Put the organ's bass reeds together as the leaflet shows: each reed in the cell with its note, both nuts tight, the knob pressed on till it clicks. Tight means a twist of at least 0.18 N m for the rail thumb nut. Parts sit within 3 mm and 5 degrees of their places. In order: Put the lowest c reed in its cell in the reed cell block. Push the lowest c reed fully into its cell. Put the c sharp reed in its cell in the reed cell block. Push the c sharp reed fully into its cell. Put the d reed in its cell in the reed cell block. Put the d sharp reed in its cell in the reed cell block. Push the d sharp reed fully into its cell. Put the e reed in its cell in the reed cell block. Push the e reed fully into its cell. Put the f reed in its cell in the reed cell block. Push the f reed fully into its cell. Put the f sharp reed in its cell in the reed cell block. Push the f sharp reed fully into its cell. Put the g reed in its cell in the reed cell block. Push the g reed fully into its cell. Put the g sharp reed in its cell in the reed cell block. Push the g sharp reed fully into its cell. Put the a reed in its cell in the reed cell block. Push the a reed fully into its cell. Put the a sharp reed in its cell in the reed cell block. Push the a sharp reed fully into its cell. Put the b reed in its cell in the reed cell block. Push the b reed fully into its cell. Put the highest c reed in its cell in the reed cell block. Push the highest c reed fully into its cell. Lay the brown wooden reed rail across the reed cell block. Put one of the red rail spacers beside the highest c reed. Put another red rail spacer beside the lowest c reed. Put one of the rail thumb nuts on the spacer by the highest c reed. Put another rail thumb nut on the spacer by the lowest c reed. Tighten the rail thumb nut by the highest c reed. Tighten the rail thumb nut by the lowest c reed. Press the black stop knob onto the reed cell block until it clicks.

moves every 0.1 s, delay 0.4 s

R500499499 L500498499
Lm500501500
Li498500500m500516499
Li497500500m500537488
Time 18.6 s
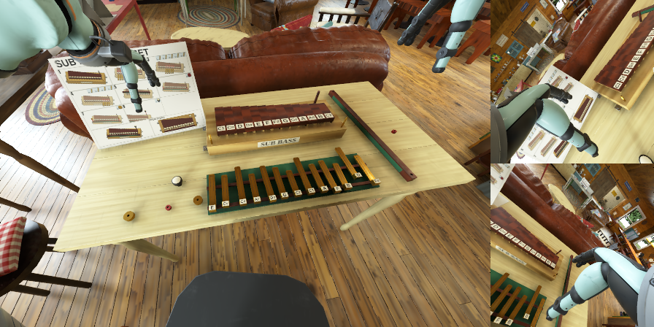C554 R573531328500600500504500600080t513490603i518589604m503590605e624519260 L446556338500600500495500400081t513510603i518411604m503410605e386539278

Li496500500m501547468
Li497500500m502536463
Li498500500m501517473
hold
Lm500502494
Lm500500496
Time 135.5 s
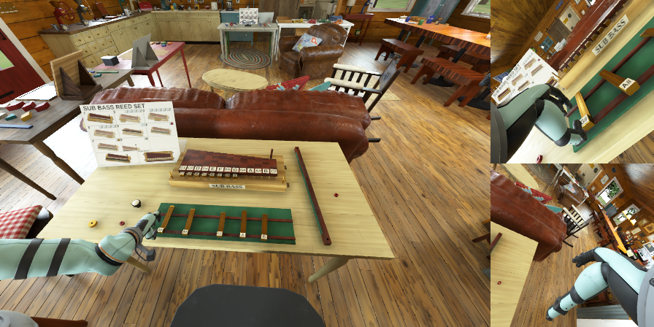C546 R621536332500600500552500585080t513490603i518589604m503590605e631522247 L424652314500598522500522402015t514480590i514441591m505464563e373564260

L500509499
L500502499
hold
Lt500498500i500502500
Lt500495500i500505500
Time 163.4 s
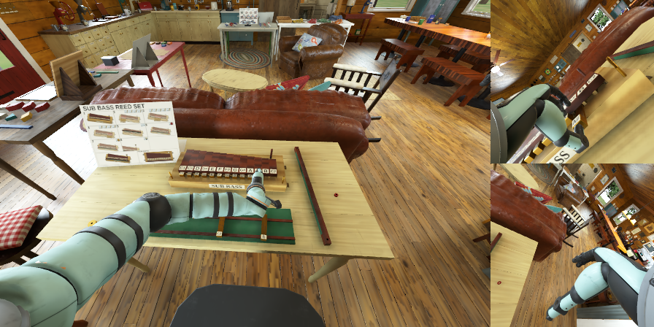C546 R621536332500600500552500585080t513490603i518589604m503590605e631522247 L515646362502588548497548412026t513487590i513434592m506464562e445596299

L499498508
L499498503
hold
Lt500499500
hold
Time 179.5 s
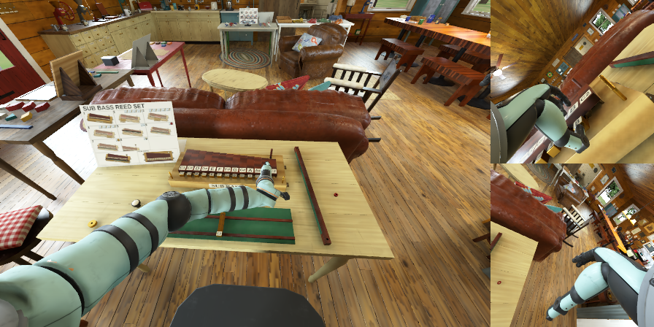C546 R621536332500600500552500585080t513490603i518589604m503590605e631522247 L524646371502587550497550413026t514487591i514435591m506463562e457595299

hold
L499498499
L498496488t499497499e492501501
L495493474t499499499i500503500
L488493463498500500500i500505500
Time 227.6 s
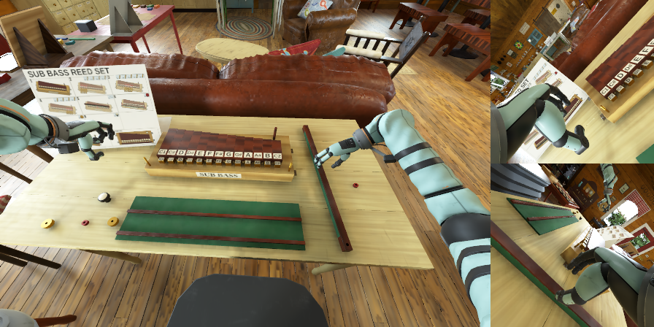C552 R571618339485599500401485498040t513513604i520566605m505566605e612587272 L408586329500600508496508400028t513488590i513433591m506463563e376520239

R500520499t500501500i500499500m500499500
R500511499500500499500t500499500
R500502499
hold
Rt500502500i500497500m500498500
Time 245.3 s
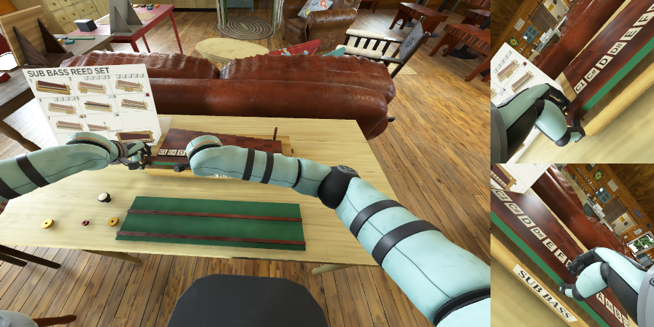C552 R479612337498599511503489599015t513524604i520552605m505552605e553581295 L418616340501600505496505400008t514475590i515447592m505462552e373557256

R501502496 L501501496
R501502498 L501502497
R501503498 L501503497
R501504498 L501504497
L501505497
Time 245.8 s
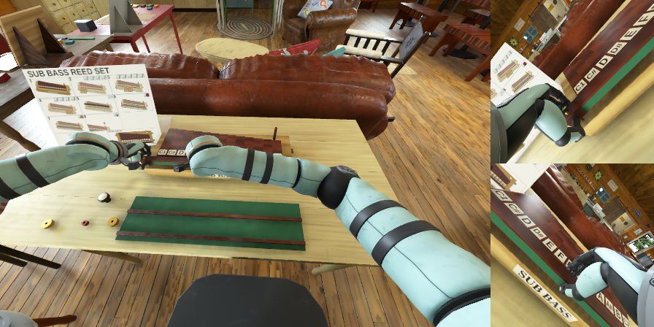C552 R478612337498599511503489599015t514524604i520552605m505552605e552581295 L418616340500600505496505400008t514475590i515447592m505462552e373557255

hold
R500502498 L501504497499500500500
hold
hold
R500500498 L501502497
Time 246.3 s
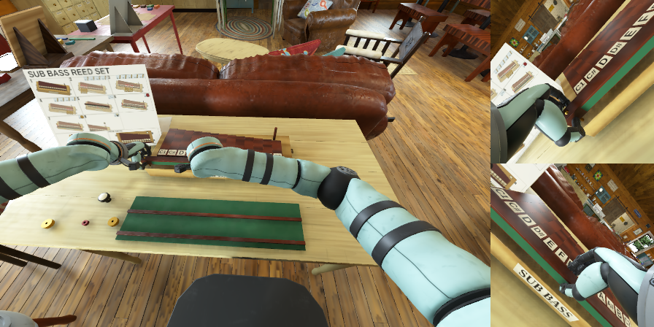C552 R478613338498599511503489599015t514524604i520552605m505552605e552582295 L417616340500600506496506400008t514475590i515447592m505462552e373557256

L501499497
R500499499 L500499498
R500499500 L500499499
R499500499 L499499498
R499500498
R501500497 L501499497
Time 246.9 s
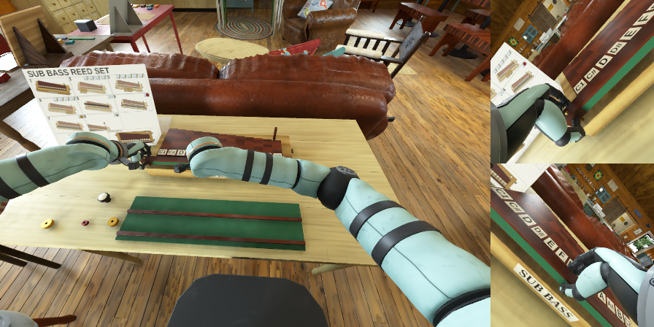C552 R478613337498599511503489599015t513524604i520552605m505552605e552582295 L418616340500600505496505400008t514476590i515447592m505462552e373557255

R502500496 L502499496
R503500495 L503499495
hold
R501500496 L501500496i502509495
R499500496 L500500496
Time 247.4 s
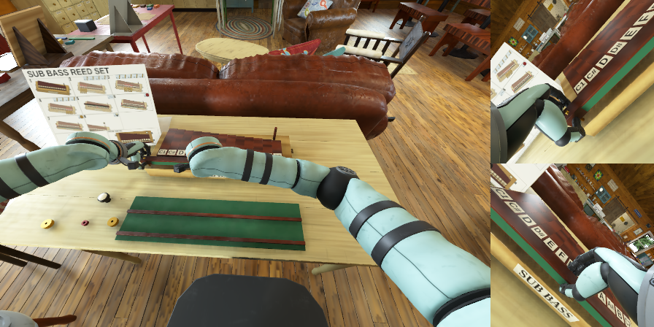C552 R478613337498599511503489599015t513524604i520552605m505552605e552582295 L417616340500600505496505400008t514476590i515447592m505462552e373557255

R500500498 L501500497
R501501500 L502500499
L502501498
R501502498 L501502497
R501504498 L501503497
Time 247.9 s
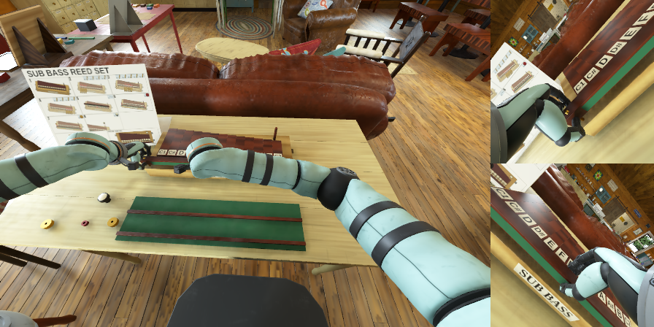C552 R478613337498599511503489599015t514525604i520553605m505553605e552582294 L418616339500600505496505400008t514475590i515447592m505462552e373557255

R501505498 L501504497
L501505497
R500502498
hold
hold
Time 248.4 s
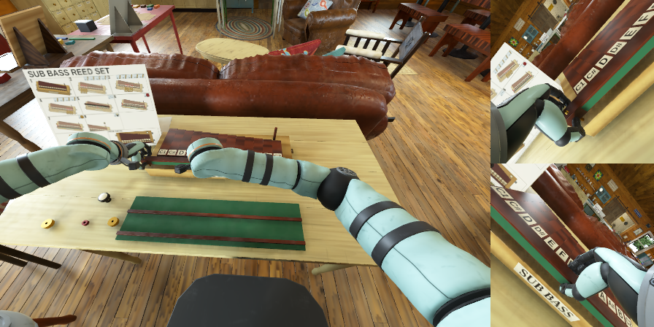C552 R478614338498599511503489599015t513524604i520552605m505552605e552582295 L417616340500600505496505400008t514475590i515447591m505462552e373557256

R500500498 L501502497
Re501497502 L501499497
R500499497 L500499496
R500499496
R499499496 L500499496
R499500497
R501500498 L501499497
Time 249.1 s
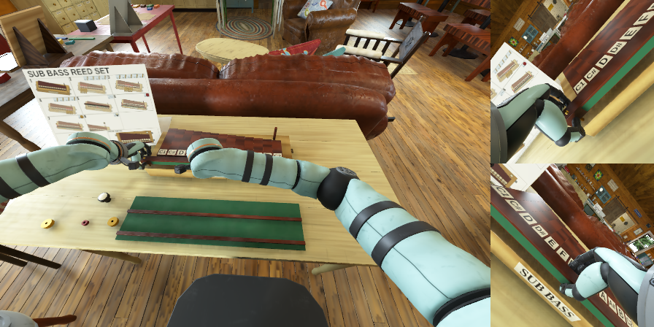C552 R478614337498599511503489599015t513524604i520552605m505552605e552582295 L417616340500600505496505400008t514476590i515447591m505462552e373557256

R502499499 L502499498
R502500499 L503499499
R503500500
R501500500 L501500499i501509496
R499500499 L500500498
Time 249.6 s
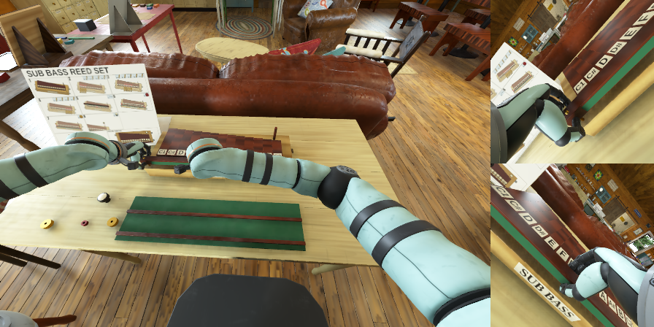C552 R478614337498599511503489599015t513524604i520552605m505552605e552581295 L417616340500600505496505400008t514475590i516447591m505462552e373556255

R500500497 L501500496
R501501495 L501500495
R501502496 L501501496
R501502497 L501502497
R500503498 L501503497
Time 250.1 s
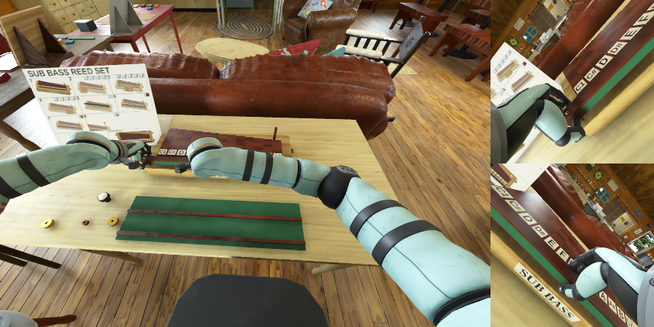C552 R478614338498599511503489599015t513524604i520552605m505552605e552581295 L417616340500600505496505400008t514476590i515447591m505462552e373557256

R500505498 L501505497
hold
hold
hold
R500500498 L500501497
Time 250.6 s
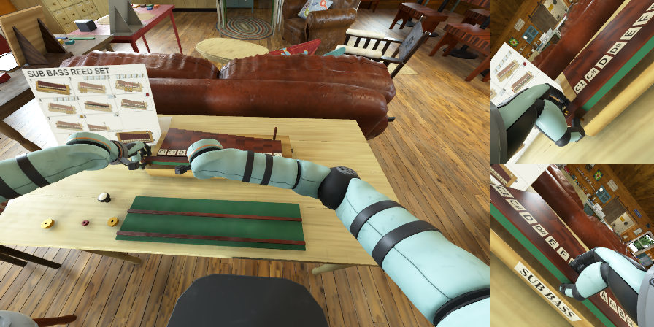C552 R478614337498599511503489599015t513524604i520552605m505552605e552582295 L418616340500600505496505400008t514476590i515447591m505462552e373557256

R500499498t500507499i499494499m500496499 L500499497t500498499i501507497
Rt500502500i500498500m500499500 L501498497t500499500i500503499
Rt500500499i500501500m500501500 Lt500501500i500499500
Rt500499500i500502500m500502500 Lt500502500i500499500
Rt500498500i500502500m500502500 Lt500503500i500498500
Rt500497500i500502500m500502500 Lt500503500i500498500
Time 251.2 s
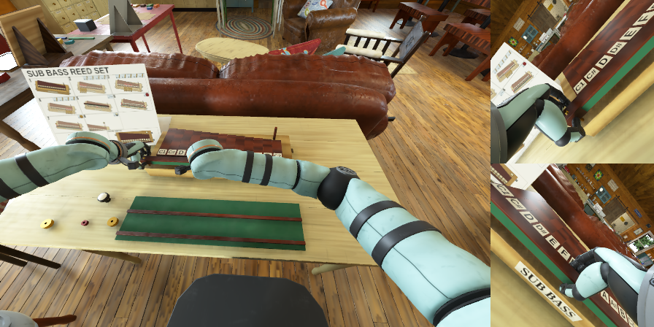C552 R478615337498599511503489599016t513524604i520552606m505552605e552582295 L417616340500600505496505400008t514476590i515447591m505462552e373557255

Rt500497500i500503499m500504500 Lt500504500i500496499m500500501
Rt500499500i500503499m500504500 Li500496499m500502504
Rm500504500 Lm500501508
Ri500501500 Lm500501506
Lm500500505
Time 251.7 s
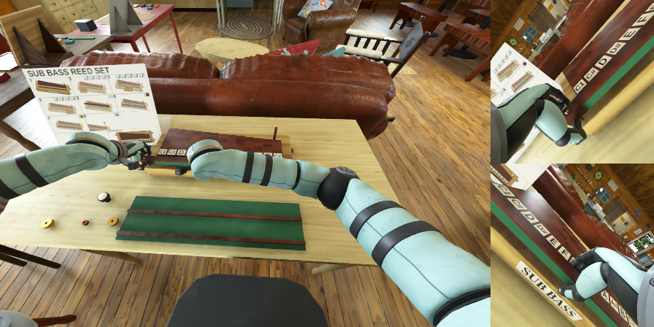C552 R478615337498599511503489599021t513521604i520556606m505555605e552582295 L418616339500600505496505400014t514479590i515443592m505462552e373557255

R501496500498500500500 L500499499m500499506
R501493500495500501500 L500498500m500499507
R501491500494500501500i500501500m500502500 Lm500499507
R501490499495500500500t500499500m500501500
R501493498497499500500
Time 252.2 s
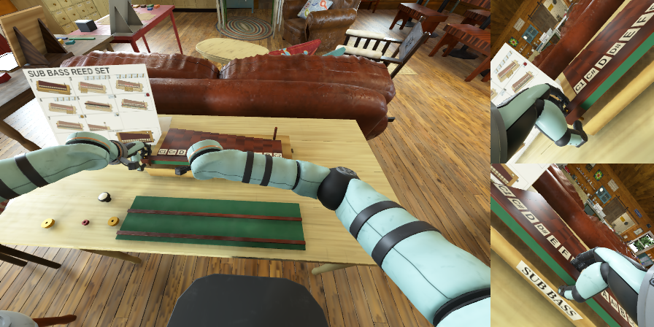C552 R478615337498599510503490599025t513521604i520558605m505558605e552582295 L418615340500600505496505400017t514481590i514440591m505464559e373557256

Lm499499501
Rt500499500
Lm500500498
R501497499
R501487500 Lm500501497
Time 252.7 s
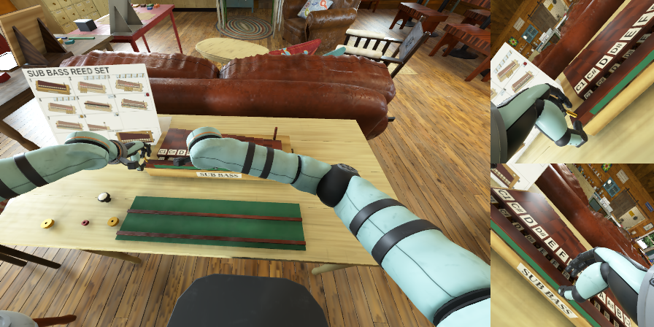C552 R478611337497600502502498600027t513520604i521559605m505560605e552580296 L418615340500600505496505400017t514481590i514440591m505463567e373556255

R501475499500501500500 Lm500500499
R501471498 Lm500500499
R501473498 Lm500500498
R501483499
R501493499e500494502
Lm500501498
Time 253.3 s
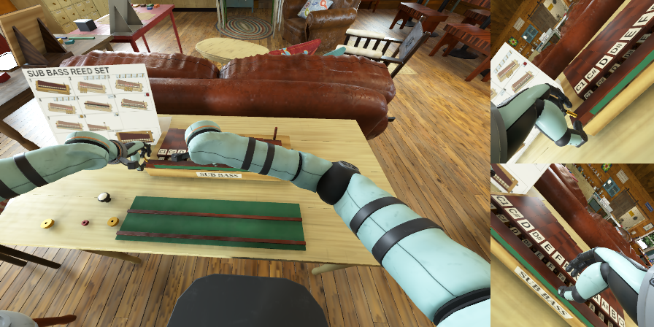C552 R478606337497600502503498600027t513519604i521559605m505560605e551578296 L418615340500600505496505400017t514481590i515440591m505463565e373556255

hold
Ri500501500
Rt500496501i499505501m500496499
Rt499488502i497514502m499486489 Lm501501500
Rt500478501i497523501m499477472
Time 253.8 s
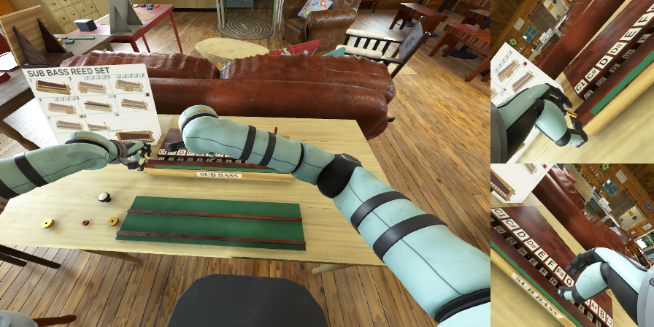C552 R478599337497600502503498600027t513519604i521559605m505560605e550574298 L418615340500600505496505400017t514481590i515440591m505463563e373556255

Rt500475498i494523498m500481465
Rt501481497i495516497m501491473 Lm500500501
Ri496507497m501499484
hold
Rm500500496
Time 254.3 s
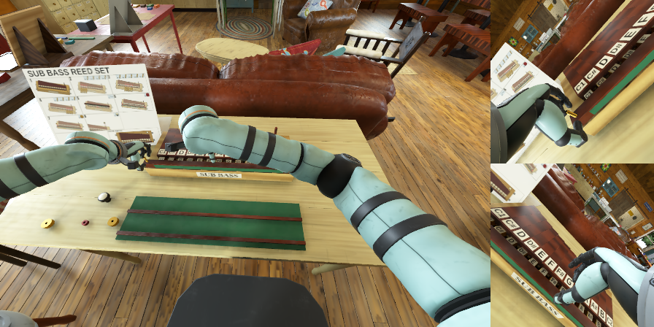C552 R478599337497600502503498600043t512504606i518578607m504541586e550574298 L418615340500600505496505400017t514481590i515440591m506464561e373556255

hold
Lm499499501
hold
hold
Lm500500502
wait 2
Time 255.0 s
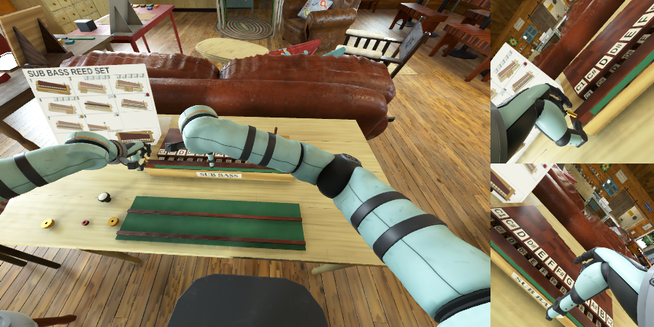C552 R478599337497600502503498600060t513489603i513589603m505536562e550574298 L418615340500600505496505400017t514481590i515440591m505464562e373556256

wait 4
Lm500499501
hold
R502498499t500501500i500497501 Lm501499501
R512499498t500506501i500489497
R527500497500501500500t500510499i500482488e524502502
R540500496500502500500t500512494i500485487e538496504
R549500494499503500500t499513488i500490491e545497502
R553501494499503500500t500511488i501490497
R553501494499503499500t500511492i501490500 Lm499500500
R553501494499503499500t501511496i501495499
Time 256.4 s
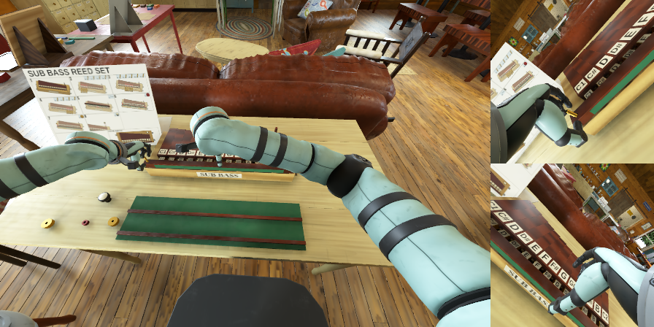C552 R486599337497600503504498600044t513497604i513572597m505536562e556575299 L418615340501600505496505400017t514481590i515440591m506463563e373556256

R553502494499504499500t501510499i500497500
R554502494499504499500t500500499i501496499m500500499
R554501494499503499500t499495500i500499500m500501500
R553501494499503499500t500500499m500501500
R553502494499503499500t500502500m500500501e537507471
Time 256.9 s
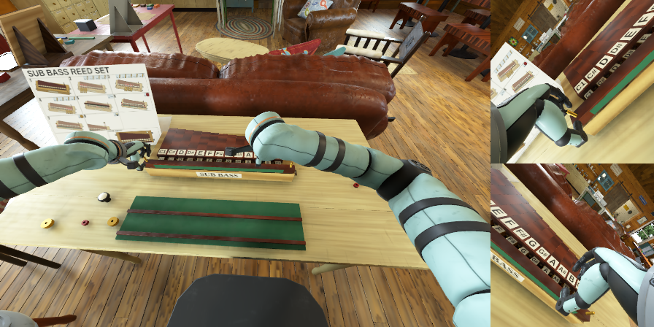C552 R514601334497600502509498600020t514515591i514560591m505536562e582576296 L417615340501600505496505400017t514481590i515440591m505463563e373556255

R553503494499503499500e535508467
R553504494500503499500t500502500e535501466
R553506494500504500500t500502499i500497499m500500499e534497465 Lm500501499
R552509495499504500500t501502500i500499500e531496463
R551512495499503499500t500502500i500498500e527495462
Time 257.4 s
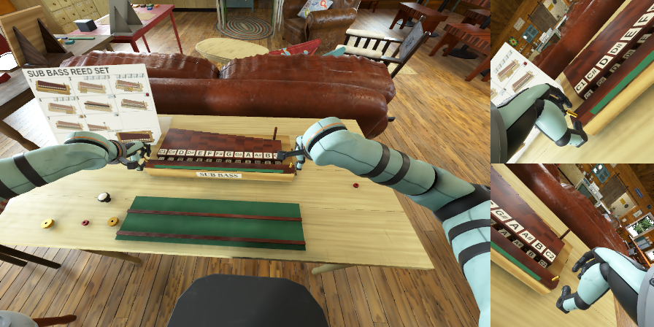C552 R543602331498600501515499599018t513517590i514559591m505537563e606577283 L417615340501600505496505400017t514481590i515440591m505463563e373556255

R550514494500503499500i500501501e524495462
R549517494500503499500t500501500m500500501 Lm501500500
R549519495500503499500 Lm501500501
R547521495500503499500
R544523495 Lm500500501
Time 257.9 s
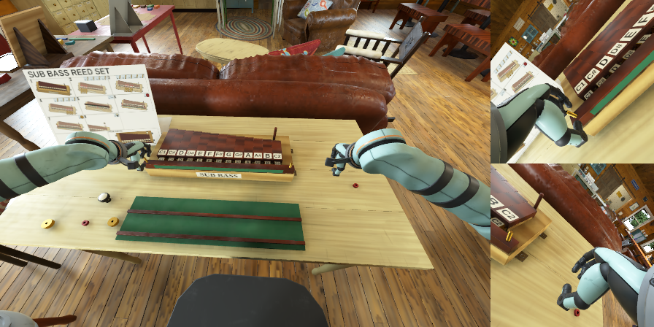C552 R571608329499600500521500598015t514520590i514557591m505537562e625576263 L417616340501600505496505400017t514481590i515440591m505464562e372557256

R532523496500502500500 L501499499
R517521497
R507514499
R502507499
R500503499 Lm499499501
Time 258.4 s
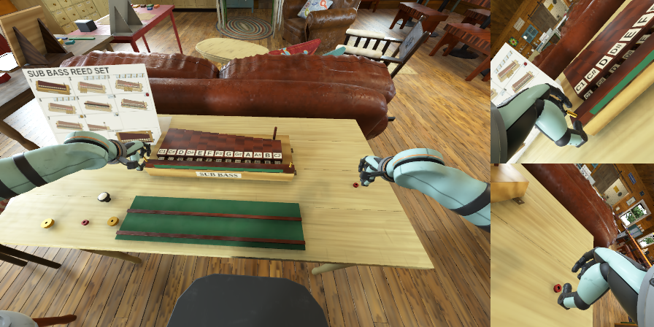C552 R597620327500600500525500597014t514520590i514558592m505537563e634572244 L417615340500600505496505400017t514481590i515440591m506464562e372556256

hold
R500499499
hold
Lm500500502
hold
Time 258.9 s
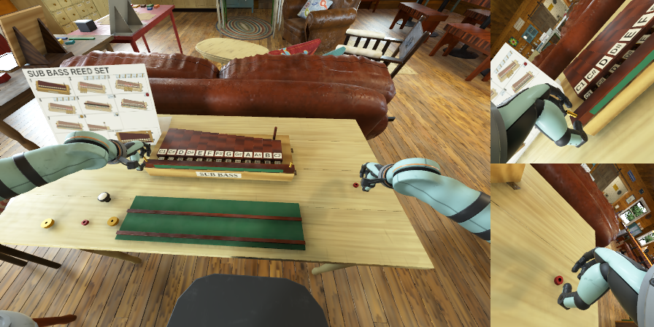C552 R600626327500600500526500597014t514520590i514558592m505537563e634575241 L417615340500600505496505400017t514481590i515440591m505464562e372556256

hold
R499499500
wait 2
R500504500
R499510500 Lm501499501
R499513501
R499513501
R500513500
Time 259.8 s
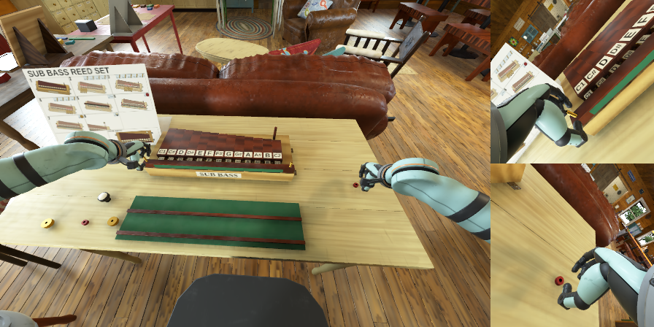C552 R599626327500600500526500597014t514520590i514558592m505537563e633575241 L417615340500600505496505400017t514481590i515440591m505464562e372556256

R500511499
R500506499 Lm500499502
hold
hold
Rt501502500i500498500 Lm499500502
